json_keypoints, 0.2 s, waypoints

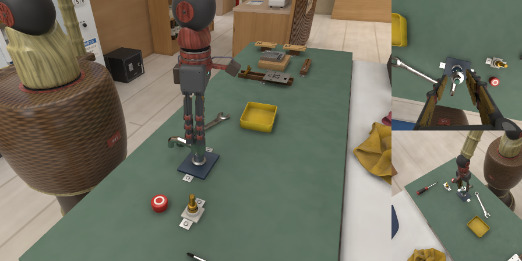R 503 -32 932, -1 0 -100, 16 -99 0, 52. Camera 695 -522 1302, -31 76 -58, 94 35 -4
{"arm": {"points": [503.4, -32.0, 1052.2, 497.1, 3.1, 932.1, 508.3, -67.7, 932.3]}}

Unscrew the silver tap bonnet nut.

{"arm": {"points": [502.9, -31.4, 1051.4, 499.2, -11.1, 931.4, 505.8, -52.2, 931.4]}}
